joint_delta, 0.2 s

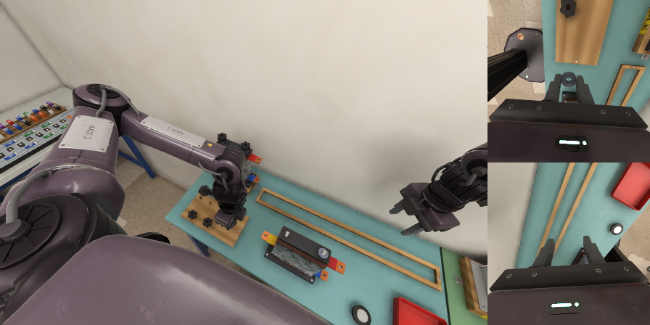R joints 112 42 -127 93 -67 15 19, 519 -260 265, 0 0 -100, -87 -50 0, 52. L joints 86 53 -114 127 -68 -19 71, 322 189 164, 1 0 -100, 100 0 0, 27. Torso joints 872. Base. Camera 124 37 778, 56 31 -77, 48 -88 0

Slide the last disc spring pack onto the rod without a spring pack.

R501501499501501500500500 L566426518524460567606474 B500500500
